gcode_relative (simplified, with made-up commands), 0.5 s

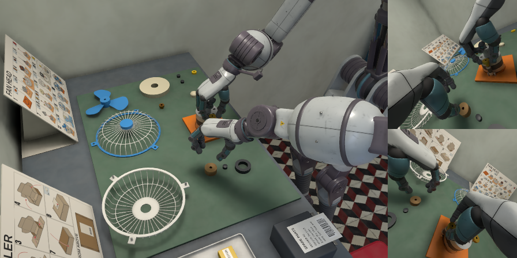R 556 -75 108, -1 0 -100, 99 -12 -1, 11, tips 21 35 154, 24 79 156, 9 54 93. L 632 73 103, 14 -16 -98, -65 73 -21, 44, tips 21 -26 153, 34 -90 154, 9 -90 154. Base. Camera 943 701 844, -28 -68 -68, -92 40 -2

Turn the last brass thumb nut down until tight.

T1 G91 G1 X0.1 Y0.5 Z-0.3 A0.0 B-0.2 C21.1 S0.0
T1 M100 (thumb) 0.7 19.9 -5.5
T1 M100 (index) 2.4 -17.7 -5.9
T1 M100 (middle) 0.0 0.0 -4.1
T2 G91 G1 X0.0 Y0.0 Z0.0 A0.0 B0.0 C0.0 S43.7
